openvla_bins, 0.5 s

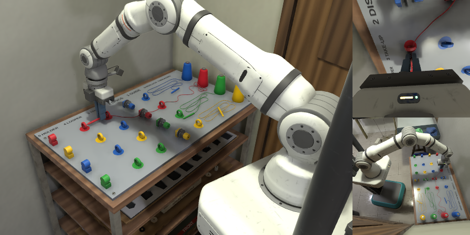R -264 -8 1145, -3 83 56, 73 39 -55, 6. Base. Camera 649, 2 -84 -55

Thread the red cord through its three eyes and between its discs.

104 144 107 131 130 123 0 128 128 128
